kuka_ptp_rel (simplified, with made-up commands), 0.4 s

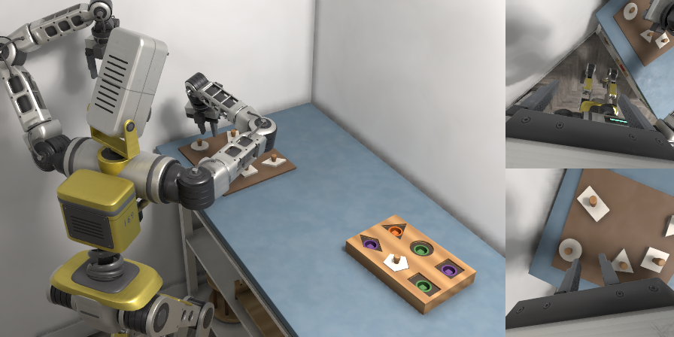R joints 90 15 -79 85 -106 95 68, 515 -23 99, 27 0 -96, -1 -100 0, 34. L joints 162 37 -112 97 -32 108 -121, 282 160 378, 0 0 -100, 0 -100 0, 110. Torso joints 291. Base. Camera -1077 -863 1214, 75 32 -58, 39 -92 -1

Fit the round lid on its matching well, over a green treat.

R: PTP_REL {A1 -1.28, A2 -9.46, A3 -2.08, A4 -12.65, A5 -2.38, A6 -3.98, A7 -2.89}
L: PTP_REL {A1 0.00, A2 -0.08, A3 0.01, A4 -0.03, A5 0.02, A6 -0.01, A7 0.02}
